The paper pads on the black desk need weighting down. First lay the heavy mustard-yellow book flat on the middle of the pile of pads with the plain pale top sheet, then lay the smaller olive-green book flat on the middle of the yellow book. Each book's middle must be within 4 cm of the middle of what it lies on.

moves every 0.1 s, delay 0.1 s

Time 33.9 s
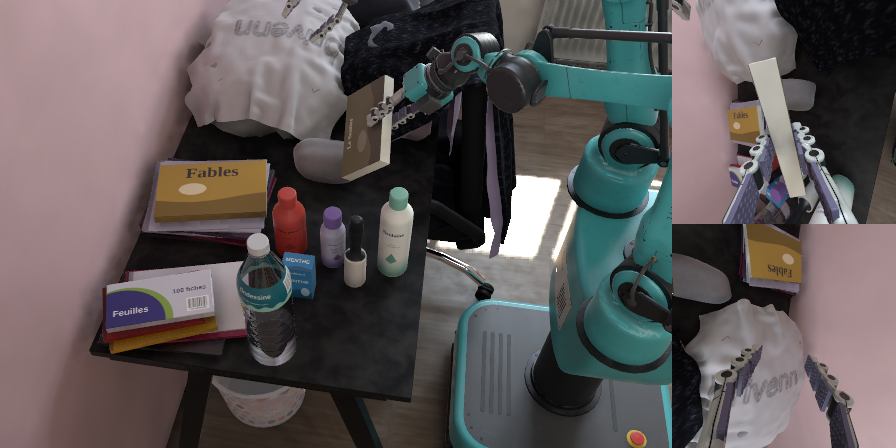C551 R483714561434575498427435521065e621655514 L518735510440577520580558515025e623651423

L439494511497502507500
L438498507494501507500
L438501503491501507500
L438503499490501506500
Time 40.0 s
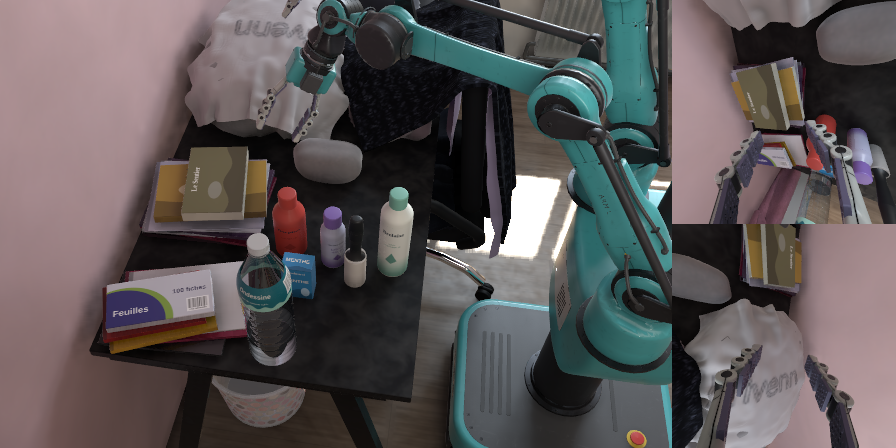C551 R483714560434575498427435521065e621655514 L473733501454587484588547502064e588670447

hold
hold
hold
hold
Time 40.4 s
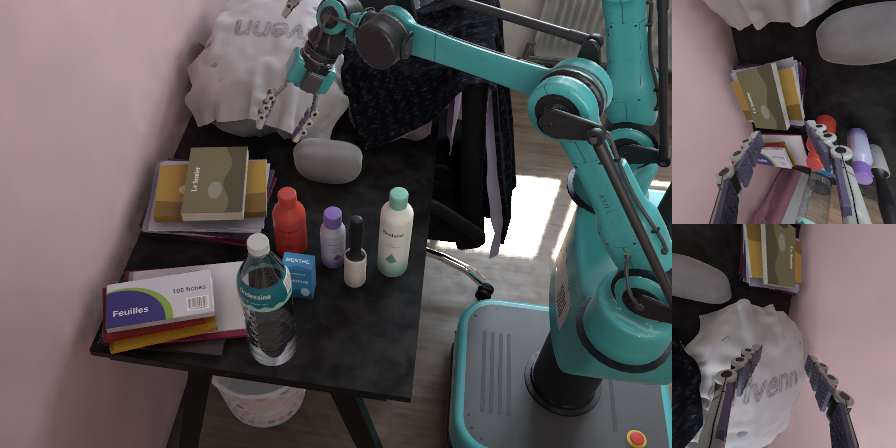C551 R483714560434575498427435521065e621655514 L473733501454587484588547502064e588670447

done
